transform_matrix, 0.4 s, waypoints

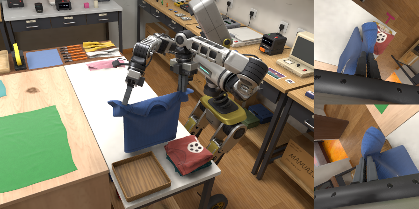R 600 156 1156, 50 40 -77, -31 -75 -59, 4. L 344 163 1160, 4 20 -98, -29 94 18, 5. Base. Camera 905 961 1767, -39 -71 -58, -89 45 5
right matrix: 0.807 -0.307 0.504 0.600 -0.533 -0.747 0.398 0.156 0.254 -0.590 -0.766 1.156; gripper: 0.004
left matrix: -0.955 -0.294 0.035 0.344 -0.281 0.938 0.203 0.163 -0.093 0.184 -0.978 1.160; gripper: 0.005
base: 0.000 0.000 0.000

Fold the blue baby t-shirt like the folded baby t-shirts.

right matrix: 0.816 -0.311 0.487 0.600 -0.527 -0.745 0.408 0.143 0.236 -0.590 -0.773 1.149; gripper: 0.007
left matrix: -0.956 -0.292 0.025 0.342 -0.280 0.935 0.219 0.148 -0.087 0.203 -0.975 1.152; gripper: 0.007
